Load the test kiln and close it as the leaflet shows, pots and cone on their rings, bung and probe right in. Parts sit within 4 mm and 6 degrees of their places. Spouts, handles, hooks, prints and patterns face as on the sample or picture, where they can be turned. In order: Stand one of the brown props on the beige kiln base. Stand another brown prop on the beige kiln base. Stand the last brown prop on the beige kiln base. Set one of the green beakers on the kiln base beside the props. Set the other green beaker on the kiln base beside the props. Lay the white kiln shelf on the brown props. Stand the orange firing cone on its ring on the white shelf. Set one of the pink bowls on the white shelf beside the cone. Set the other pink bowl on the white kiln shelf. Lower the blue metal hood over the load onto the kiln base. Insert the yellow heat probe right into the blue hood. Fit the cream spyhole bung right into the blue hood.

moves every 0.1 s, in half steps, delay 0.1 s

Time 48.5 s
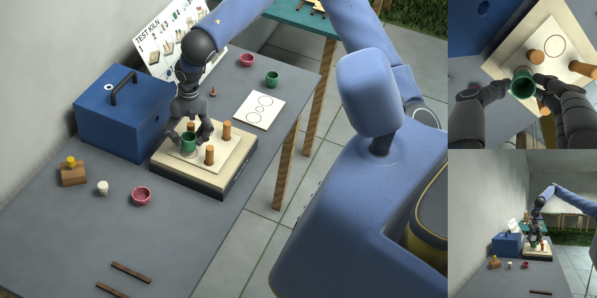C547 R492811548500600500596500528038t500469677i515529678m485529678e573683609

R502526501
R503520499t500506498i500494498m500497499
R502512496t500502500i500498500m500499500
Rt500499500i500501500m500501500
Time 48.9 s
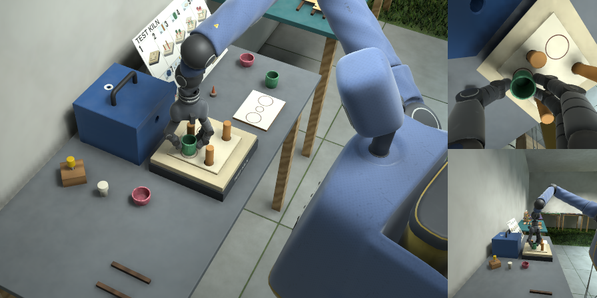C547 R492816549500600501596500529038t500469676i515529678m485529678e571686610

Rt500498500i500502500m500502500
Rt500497500i500503500m500503500
Rt500496500i500504500m500504500
Rt500492500i500510500m500509500
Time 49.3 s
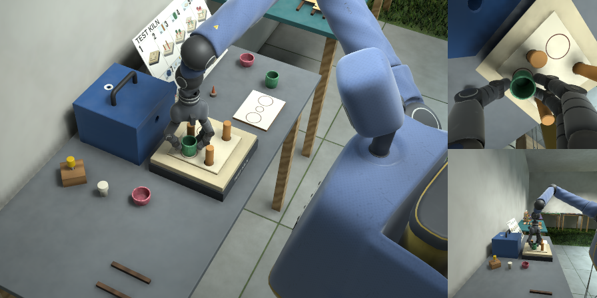C547 R493816548500600501596500529043t500466677i515531678m485531678e571686610

hold
Rm500506500
Ri500502500
hold
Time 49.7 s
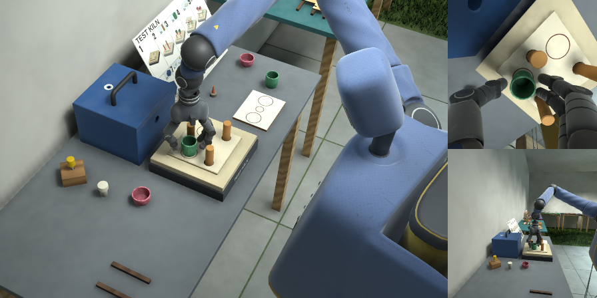C547 R493816549500600501596500529059t500459677i515541678m485540678e571686610

hold
R501486498
R499470497
R499462497e515472491
R501458498
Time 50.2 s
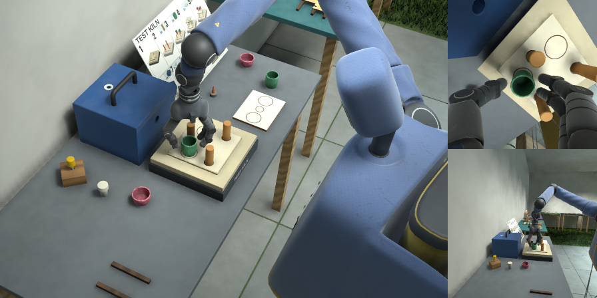C547 R492813549500600501596500528060t500458677i515541678m485540678e572685609

R507444505500498500500
R516438519t500498500i500501500m500502500
R536452549500498500500
R554478574e589492532
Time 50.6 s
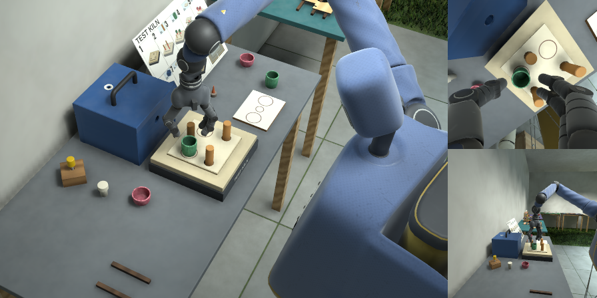C547 R494801551499600501596500529060t500458677i515541678m485540678e579678609

R561490588500498500500e596500535
R561492590501496498500e594506534
R561496590e593512531
R561502588501498498500i500501500e592516529
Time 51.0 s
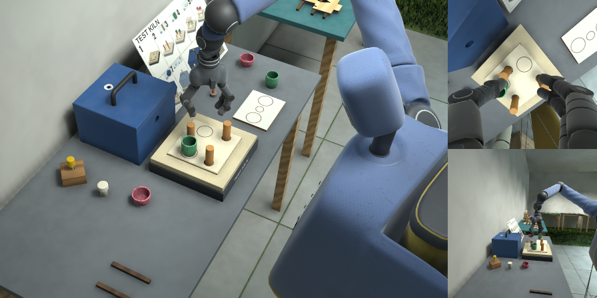C547 R507797569499600500595501531063t500457677i515541678m485542678e600677616

R563508588e591520526
R563514588503498499500e587524525
R562522586503496499500e581530524
R560528585e578532521
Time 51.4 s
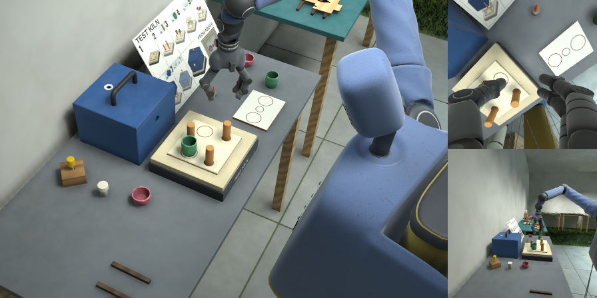C547 R519798587499600500595501532063t500457677i515542678m485542678e620682622

R560532587e574534519
R558532586503498499500e571536516
R558532586e570536513
R559532582503498499500e569536511
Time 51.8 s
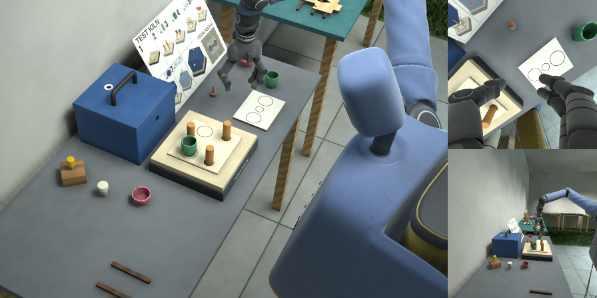C547 R534805609500600500594500535063t500457677i515542678m485542678e637690626

R560532585503498499500e565536509
R560534585501496498500e562536508
R560532585e559536504
R558532584502498501500e558534502
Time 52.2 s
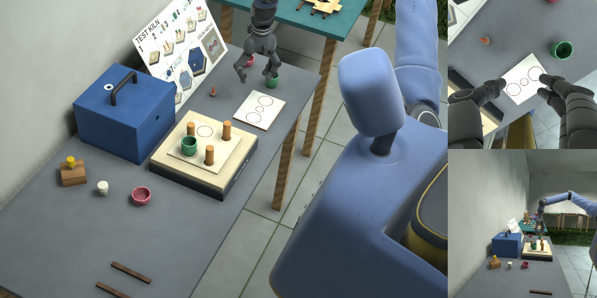C547 R547813628500600499593500537063t500457677i515542678m485542678e652698628

R556530579
R550528572503498499500
R537522556
R524514536
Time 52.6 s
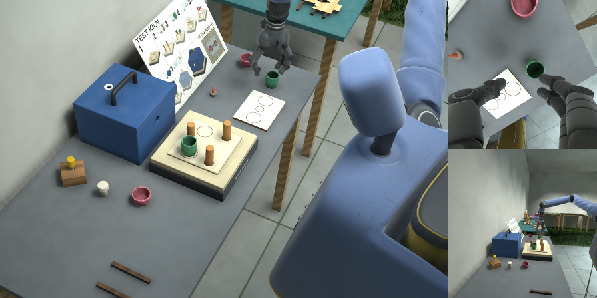C547 R559819646499600499592501538063t500457677i515542678m485542678e663706629

R513506516
hold
hold
hold
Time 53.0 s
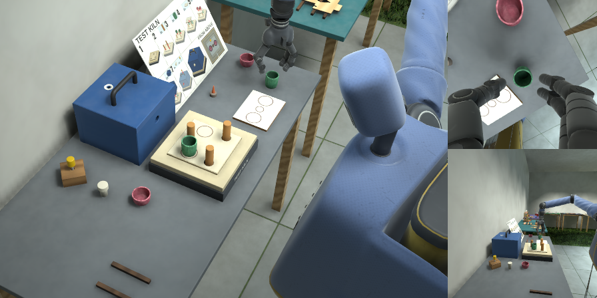C547 R563821651500600500592500538063t500457677i515542678m485542678e665708629

R500508496
R500518496t500504500i500495500m500496501
R499528497t500505500
R501534498t500505500i500495500m500495500
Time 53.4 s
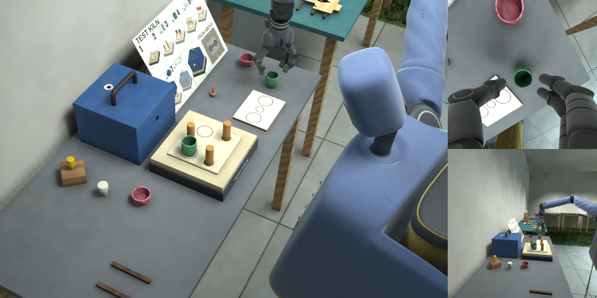C547 R563823651500600500592500538062t500457677i515541678m485541678e665708629

R501536498t500505500i500494500m500494500e503534510
R501532498t500505500i500494500m500494500e503536510
R501526498t500505500i500494500m500495500
R499518497t500505500i500494500m500494500
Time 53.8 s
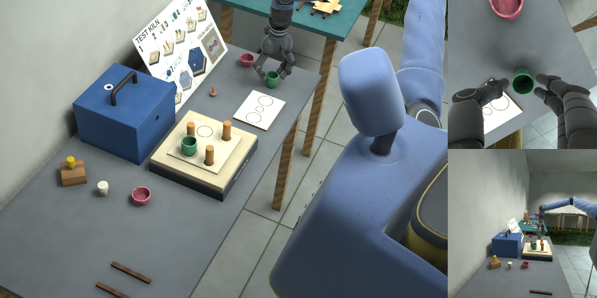C547 R563831651500600500592500538048t500464677i515534678m485534678e664714631

R500510496t500505500i500494500m500494500
Rt500502500i500498500m500494500
Rt500502499i500498499m500499499
Rt500505498i500496498m500497498
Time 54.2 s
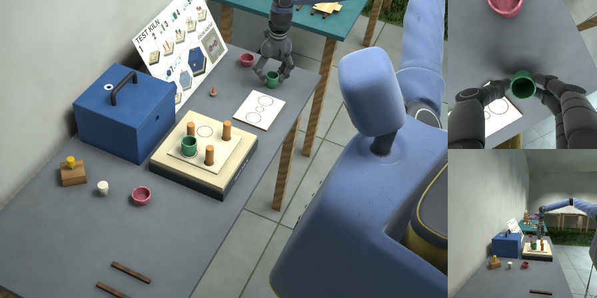C547 R563833651500600500592500538040t500467677i515530679m485530679e664715631

R499498497500498500500t500509497i500494498m500495498
R499486497t500509498
R499470497500496500500i500494499
R497452492502488501500
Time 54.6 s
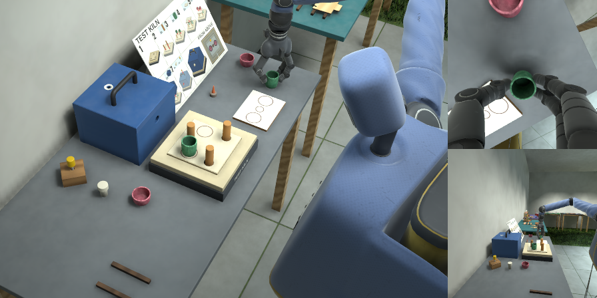C547 R563832651500600500592500539039t500468676i515529678m485529678e664715631

R490440483502480501500m500494499
R471450456500472500500t500507498i500493498e479462494
R448466427499466497500e451460499
R437478412501462498500e441468502
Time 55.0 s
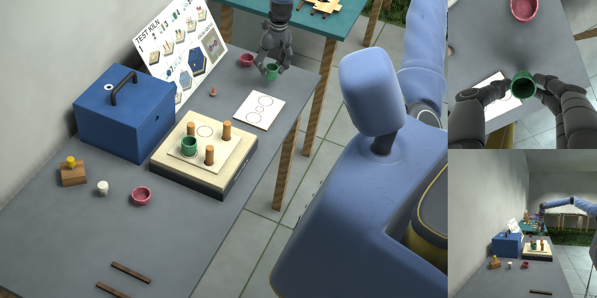C547 R560821647499600501585500552039t500469676i515530678m485530678e664709630

R434484408500462500500e441470502
R436484409500462500500e437470500
R437486410498464499500e434470499
R436486409497464501500e431470495
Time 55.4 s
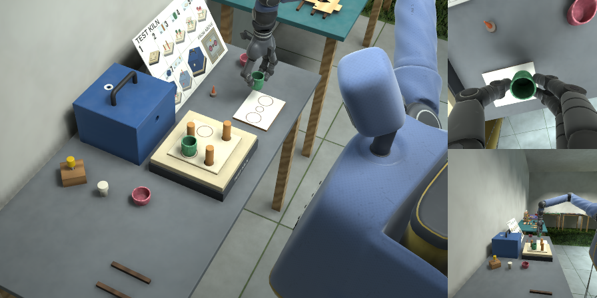C547 R545817628500600502567499574039t500468676i515529678m485529678e649702630

R435486406497462501500e427470494
R435486406499462502500e424472491
R436484409499462502500e423472488
R437484410498464499500e420472485
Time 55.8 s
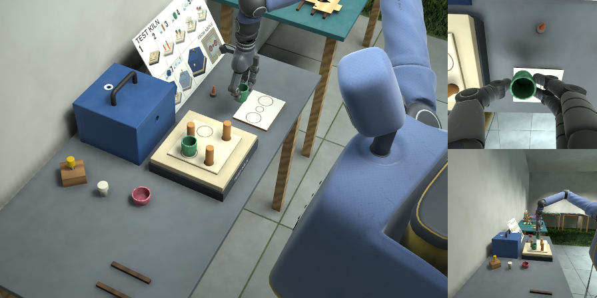C547 R533815610500600501547499588039t500468676i515529678m485529678e632694628

R436484407498464499500e416476483
R436486409499462502500e418476479
R437486412499462502500e419474476
R439486412497464501500e421476472
